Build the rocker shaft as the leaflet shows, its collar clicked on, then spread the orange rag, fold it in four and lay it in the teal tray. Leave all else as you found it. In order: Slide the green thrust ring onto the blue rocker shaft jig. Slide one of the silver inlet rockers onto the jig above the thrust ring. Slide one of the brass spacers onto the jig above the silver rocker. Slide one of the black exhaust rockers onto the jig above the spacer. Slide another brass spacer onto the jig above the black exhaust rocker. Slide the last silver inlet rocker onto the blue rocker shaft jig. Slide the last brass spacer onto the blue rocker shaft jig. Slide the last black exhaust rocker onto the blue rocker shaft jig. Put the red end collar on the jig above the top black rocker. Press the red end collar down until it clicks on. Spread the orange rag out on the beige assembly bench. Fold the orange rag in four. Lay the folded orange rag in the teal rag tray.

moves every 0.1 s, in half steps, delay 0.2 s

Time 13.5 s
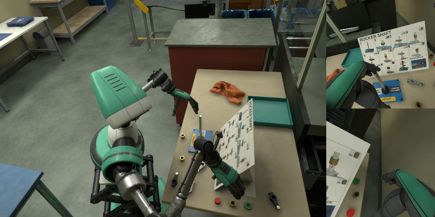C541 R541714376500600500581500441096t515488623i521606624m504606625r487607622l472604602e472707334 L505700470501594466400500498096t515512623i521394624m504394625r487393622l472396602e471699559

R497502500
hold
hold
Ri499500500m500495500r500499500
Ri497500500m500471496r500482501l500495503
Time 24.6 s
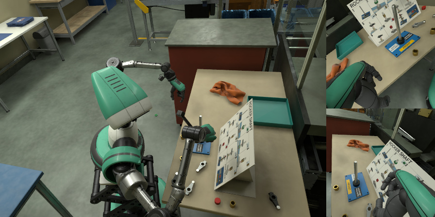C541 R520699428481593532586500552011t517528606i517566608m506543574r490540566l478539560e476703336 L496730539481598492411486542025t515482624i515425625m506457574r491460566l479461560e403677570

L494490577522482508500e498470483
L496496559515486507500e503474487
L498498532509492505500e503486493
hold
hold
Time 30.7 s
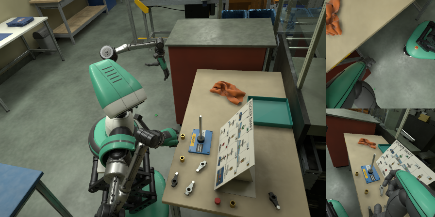C541 R479690419483594529586500552029t516517607i516578608m506543574r490540566l478539560e426700343 L461707588431571517432429517096t515537606i521370607m504370608r487369604l469375583e395660580

B485554500
B485553500
B485552501
B486550501
B487548500
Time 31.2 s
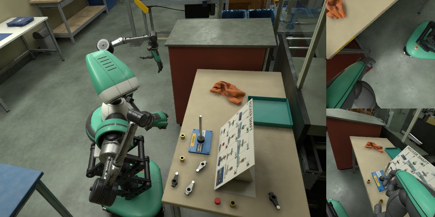C541 R468689446483594529586500552029t516517607i516578608m506543574r490540566l478539560e416700370 L450707615431571517431429517096t515537606i521370607m504370608r487369604l469375583e384660607

B488544500
B489539501
B490534501
B492528500
B494521500
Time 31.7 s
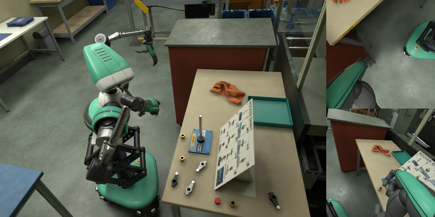C541 R459689470483594529585500552029t516517607i516578608m506543574r490540566l478539560e407700393 L440708639431571516431429517096t515537606i521370607m504370608r487369604l469375583e375660630

B496514500
B498507500
B500504500
B500505500
B500511500
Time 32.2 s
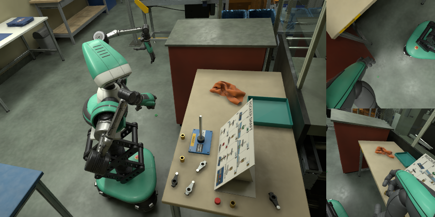C541 R455689480483594529585500552029t516517607i516578608m506543574r490540566l478539560e403700403 L436708649431571516431429517096t515537606i521370607m504370608r487369604l469375583e371660640

B500516500
B501522500
B501527500
B501532500
B501536500
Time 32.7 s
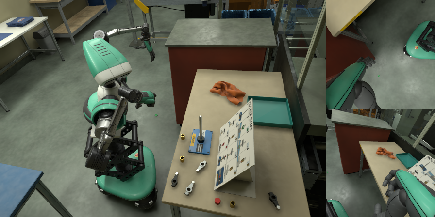C541 R454689486483594529585500552029t516517607i516578608m506543574r490540566l478539560e402700410 L436707655431571517431429517096t515537606i521370607m504370608r487369604l469375583e370660647

B501541500
B501546500
B501550501
B501553501
B501556500
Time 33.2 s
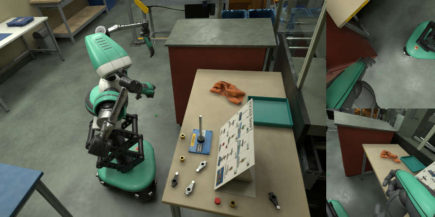C541 R453690506483594529585500552029t516517607i516578608m506543574r490540566l478539560e400700430 L434707674431571517431429517096t515537606i521370607m504370608r487369604l469375583e368660667

B501558500
B501561500
B501563500
B502565500
B502565501
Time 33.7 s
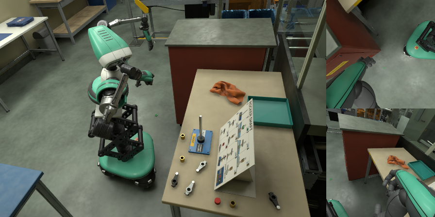C541 R450690536482594529585500552029t516517607i516578608m506543574r490540566l478539560e398700459 L431707704431571517431429517096t515537606i521370607m504370608r487369604l469375583e365660696

B501566500
B501566500
B502566500
B502565501
B501564500
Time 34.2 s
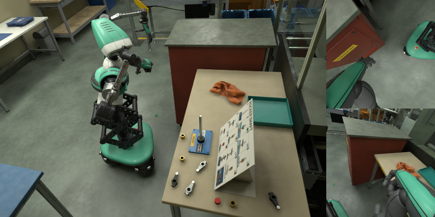C541 R447690570482594529585500552029t516517607i516578608m506543574r490540566l478539560e395700494 L428707739431571517431429517096t515537606i521370607m504370608r487369604l469375583e362660731

B501563500
B501560500
B501557501
B501554500
B502552500
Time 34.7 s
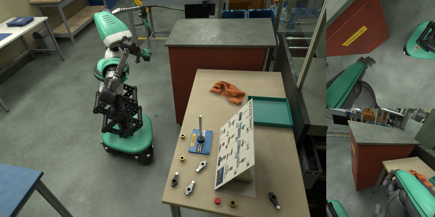C541 R444689604482594529585500552029t516517607i516578608m506543574r490540566l478539560e392700527 L425707773431571516431429517096t515537606i521370607m504370608r487369604l469375583e359660764

B501548500
B501543501
B501539500
B501535500
B500530500
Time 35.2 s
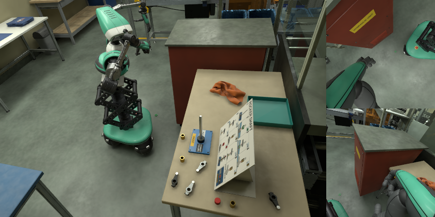C541 R442689631482594528585500553029t516517607i516578608m506543574r490540566l478539560e390700554 L422708799431571516431429517096t515537606i521370607m504370608r487369604l469375583e357660790

B501524500
B501519500
B500514500
B500509500
hold
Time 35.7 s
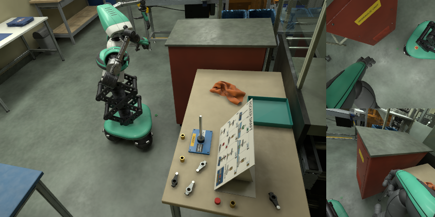C541 R440689645482594528585500552029t516517607i516578608m506543574r490540566l478539560e388700568 L421708814431571516431429517096t515537606i521370607m504370608r487369604l469375583e355660805

hold
hold
hold
hold
hold
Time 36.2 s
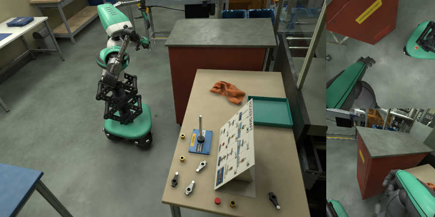C541 R440690647482594529585500552029t516517607i516578608m506543574r490540566l478539560e388700571 L421707816431571516431429517096t515537606i521370607m504370608r487369604l469375583e355660807

R500504500 L500504500e502512507
R503516500e497510500 L503514500e504540521
R504530501e496522502 L503530500499500502500e507566526
R504540501500500503500e496534502 L504542501e508580525
R504550501e489540504 L504552501e510586523
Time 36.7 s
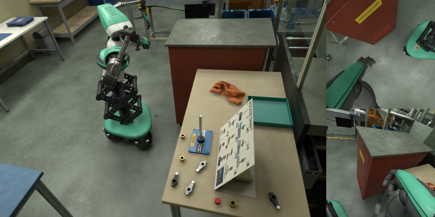C541 R440691647483594529585500552029t516517607i516578608m506543574r490540566l478539560e388701571 L421709816431571516431429517096t515537606i521370607m504370608r487369604l469375583e355663809

R503552500e483540505 L503552500e508580519
R500546500e488538506 L500546500502500501500e507570511
R498540499500500500500e498542506 L498542499e508564506
R500542500e503546505 L500542500499500502500e507562503
R503542500e505548504 L502542501e506562502
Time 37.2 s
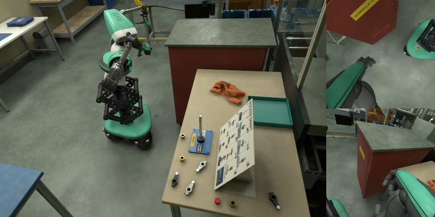C541 R441704647481594529585501552029t516517607i516578608m506543574r490540566l478539560e384711572 L422722816431570516432429517096t515537606i521370607m504370608r487369604l469375583e357684815

R500542500e506548505 L500542500e506562502
R498538499e509548505 L498538499e506558499
R498538499e512548504 L498536499e507556498
R500540500e512550504 L500538500e506558499
R500538500e512550504 L500538500e506558499
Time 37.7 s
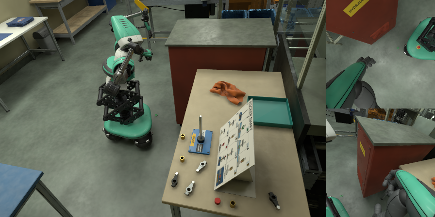C541 R442715647481594529585501552029t516517607i516578608m506543574r490540566l478539560e385724573 L422733816430570516432429517096t515537606i521370607m504370608r487369604l469375583e359700815

R497534500e515550504 L497536500e505556497
R496536499e516554503 L497538500e504558495
R496534499e522556502 L496534499500500500500e502554491
R496524499500500500500e533554501 L496524499501500498500e501546486
R494510501500500497500e528536500 L496510499e500528487
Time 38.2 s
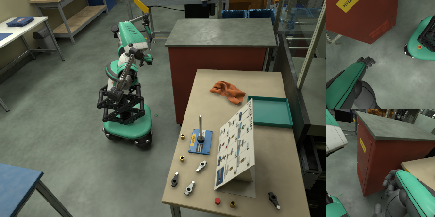C541 R441725647481594529585501552029t516517607i516578608m506543574r490540566l478539560e388738574 L422743816430570516432429517096t515537606i521370607m504370608r487369604l469375583e360716815

R496502499e514516499 L496500499
hold
R497500500
L502504501500500500500
hold
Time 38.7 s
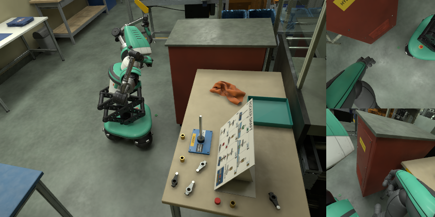C541 R440728647483594529585499552029t516517607i516578608m506543574r490540566l478539560e393745574 L421746816431571516431429517096t515537606i521370607m504370608r487369604l469375583e360722812

Lt504497502i501499500
Lt527478512i504495497m500496500r500498500
Lt554443509i508489492m501485498r497494498l496500500
Lt555411490i510488490m501478493r493488494l492500500
Lt528404469i508492493m501482491r492489493l488500499
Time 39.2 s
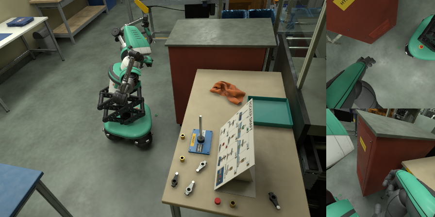C541 R440728647483594529585500552029t516517607i516578608m506543574r490540566l478539560e393745574 L421746816431571516431429517096t524530611i523368606m504368608r487369604l469375583e360722812

Lt501435473i505496495m501492495r493491492l487501498
Lt491467484i502498497
Lt491490497m500498498l494500499
Lt495495498i501497496l497498497
L503516503500504500500l498499498e497496495
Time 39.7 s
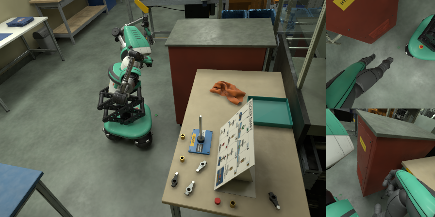C541 R440728647483594529585500552029t516517607i516578608m506543574r490540566l478539560e393745574 L421746816431571516431429516052t574418588i534356597m506345599r477353594l454377584e360722812

L508542506503512500500t499498499i500498497e490486484
L512572510503520500500e486480479
L514592514504528498500e491496492
L516604513504530498500e497514507
L517610511505532497500
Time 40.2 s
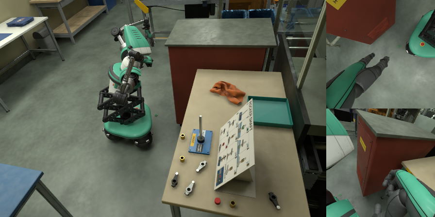C541 R440728647483594529585500552029t516517607i516578608m506543574r490540566l478539560e394745574 L422755817433570523433429521049t569413587i534354593m505343597r477353593l450376582e358719810

L519610508505532497500
L517608504505532497500
L517608501505532497500
L517608498505532497500
L518608497505532497500
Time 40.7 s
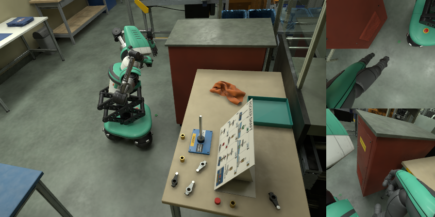C541 R440728647483594529585500552029t516517607i516578608m506543574r490540566l478539560e393745574 L427783821443569543440428536049t569412587i534354593m505343597r477353593l450376582e359724813

L518608494504532495500
L516608490504532495500
L514608486504534495500
L514610483504534495500
L514610480504532495500
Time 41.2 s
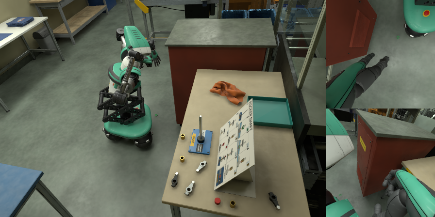C541 R440728647483594529585500552029t516517607i516578608m506543574r490540566l478539560e393745574 L432812820459568561451428549049t569412587i534354593m505343597r477353593l450376582e367728819

L512608479504532495500
L510606478502532494500
L509606474502532494500
L507608472502532494500
L506608471504532495500
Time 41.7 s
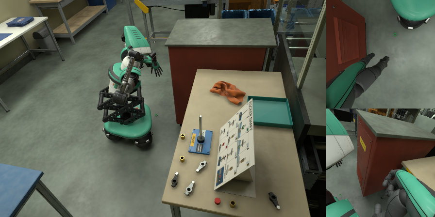C541 R440728647483594529585500552029t516517607i516578608m506543574r490540566l478539560e393745574 L436840815481567572464427559049t569412587i534354593m505343597r477353593l450376582e379740826

L505606468502532494500
L504606467501532496500
L501606467501532496500
L496606466502532494500
L495604465502534494500e519580482
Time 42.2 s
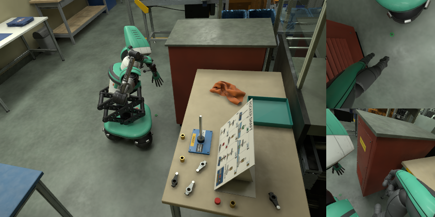C541 R440728647483594529585500552029t516517607i516578608m506543574r490540566l478539560e393745574 L439869807505566575479427565049t569412587i534354593m505343597r477353593l450376582e388762829

L493604464501534496500
L496602463499532494500
L491604464499532494500
L491604464499532494500
L486604463499532494500
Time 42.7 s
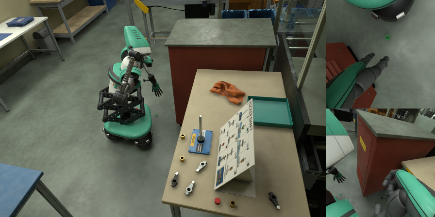C541 R440728647483594529585500552029t516517607i516578608m506543574r490540566l478539560e393745574 L439897798529564571496426568049t569412587i534354593m505343597r477353593l450376582e393784823

L485602465499532494500
L482602465500532497500
L484602466498532496500
L484592469498528496500
L485572475498524499500
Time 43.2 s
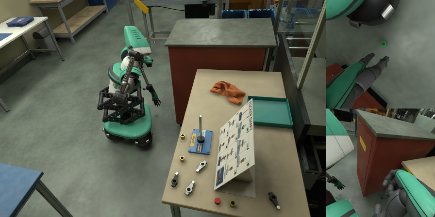C541 R440728647483594529585500552029t516517607i516578608m506543574r490540566l478539560e393745574 L436924788551561560512426566049t569412587i534354593m505343597r477353593l450376582e394804811

L491546482498516499500
L495520493
L500504500
hold
hold
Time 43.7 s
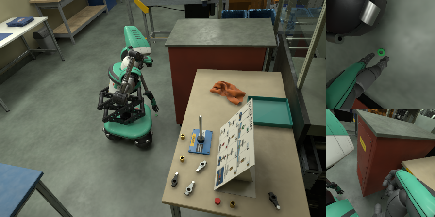C541 R440728647483594529585500552029t516517607i516578608m506543574r490540566l478539560e394745574 L434941782563560550521426563049t569412587i534354593m505343597r477353593l450376582e393815799

hold
hold
L498498496 B501501500
L492500491 B503504500
L489500486 B506506500
R500500503 L487500481e501502496 B508508500
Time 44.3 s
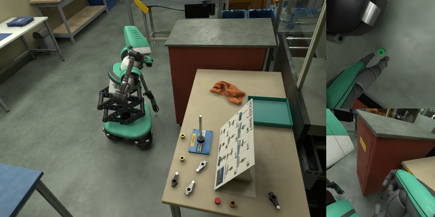C541 R440728647483594529585500552029t516517607i516578608m506543574r490540566l478539560e394745574 L434940781563560549521426564049t569412587i534354593m505343597r477353593l450376582e393815799

L485500480 B509510500
L484500479 B509510500
L482500478 B509510500
L485500480 B508509500
L490500484 B507508500
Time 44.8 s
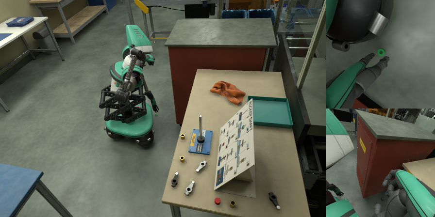C541 R444728653483594529585500552029t516517607i516578608m506543574r490540566l478539560e397745579 L434941781563560549521426564049t569412587i534354593m505343597r477353593l450376582e395816802

L492500488 B505506500
L495498493 B503504500
hold
hold
hold
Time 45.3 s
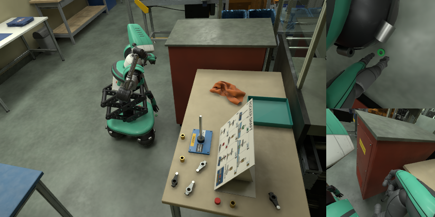C541 R447728656482594529585500552029t516517607i516578608m506543574r490540566l478539560e399745583 L434941782563560549521426564049t569412587i534354593m505343597r477353593l450376582e397816805

L504512501
L507526501
L509534502
L509534502
L509534502
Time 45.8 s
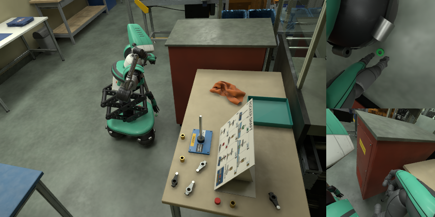C541 R447728656482594529585500552029t516517607i516578608m506543574r490540566l478539560e399745583 L435944782563560549521426564049t569412587i534354593m505343597r477353593l450376582e397818803

L510532500500500500500
L510532500
L509528502
L503518500
L500506500
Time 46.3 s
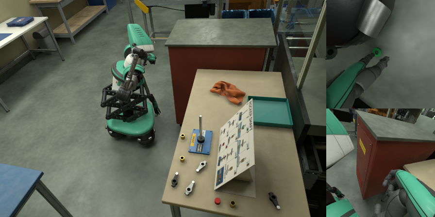C541 R447728656483594529585500552029t516517607i516578608m506543574r490540566l478539560e399745583 L437953782563560550521426563049t569412587i534354593m505343597r477353593l450376582e400824791

hold
hold
L500502500
L500506500
L500508500
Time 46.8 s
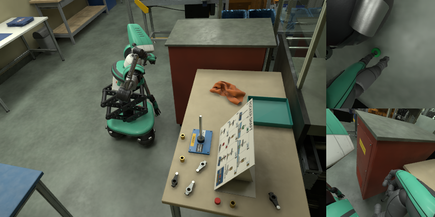C541 R447728656482594529585500552029t516517607i516578608m506543574r490540566l478539560e399745583 L438955782563560550521426563049t569412587i534354593m505343597r477353593l450376582e400825787

L500508500
L500508500
L500510500
L500510500
L500510500
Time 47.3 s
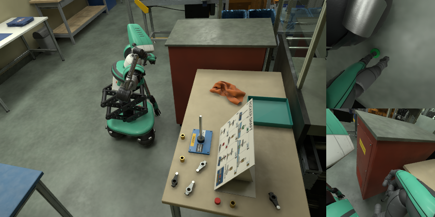C541 R447728656483594529585500552029t516517607i516578608m506543574r490540566l478539560e399745583 L437957783563560550521426563049t569412587i534354593m505343597r477353593l450376582e401826783

L498498499
L500496497i503501501
hold
hold
hold
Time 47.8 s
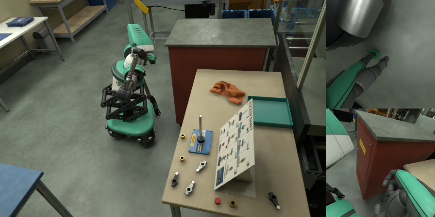C541 R447729656482594529585500552029t516517607i516578608m506543574r490540566l478539560e399745583 L437958783562561549522426564049t569412587i535354593m505343597r477353593l450376582e402827781

Li499500500
hold
L500500497
L498502496
L498504496
L500504500
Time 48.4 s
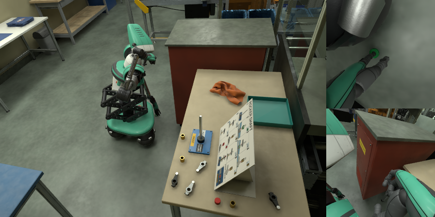C541 R447728656482594529585500552029t516517607i516578608m506543574r490540566l478539560e399745583 L437958782563560549521426564049t569412587i534354593m505343597r477353593l450376582e402827781

L500504500502500501500
L500502500
hold
hold
hold
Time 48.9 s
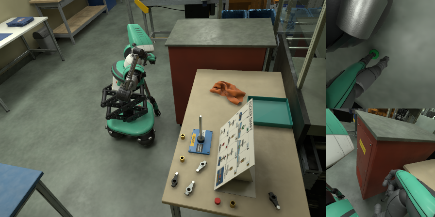C541 R447728656482594529585500552029t516517607i516578608m506543574r490540566l478539560e399745583 L437959782563560550522425563049t569412587i534354593m505343597r477353593l450376582e403827777

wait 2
Le509500502
hold
L502500501
L500502500
L500504500
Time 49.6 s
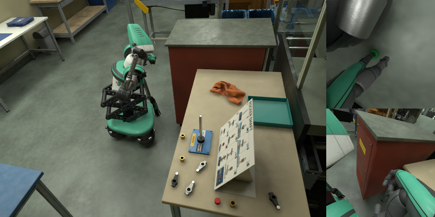C541 R447728656482594529585500552029t516517607i516578608m506543574r490540566l478539560e399745583 L437959782563560550522425563049t569412587i534354593m505343597r477353593l450376582e404827778

hold
Lm501500500
L501502498
hold
Lm502500499
